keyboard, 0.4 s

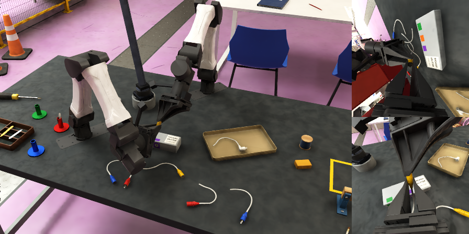R -67 726 945, 58 40 71, 80 -14 -58, 13. L -57 710 966, -34 71 -62, 66 65 38, 13. Camera 1680, 0 59 81, 100 0 0

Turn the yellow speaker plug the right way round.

R> z31 L> x10
